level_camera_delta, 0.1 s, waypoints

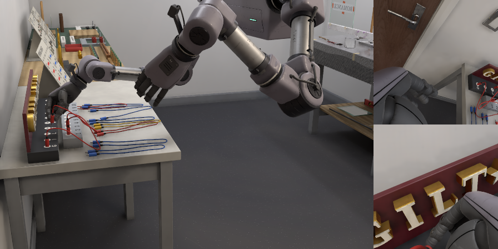R -462 530 1555, -13 73 -67, -88 23 42, 0, tips 12 36 124, 21 57 126, 5 44 67, -12 41 59, -27 39 54. L -70 280 1151, -9 46 88, 75 -55 36, 96, tips 15 12 123, 26 -105 124, 5 -106 125, -16 -106 122, -40 -102 103. Base. Camera 648, 0 34 94, 100 0 0

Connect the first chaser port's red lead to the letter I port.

R479541490500501500500t502508498i499492497m500500499r500501499l500501499 L500500500499500500500m500500500 B500500500
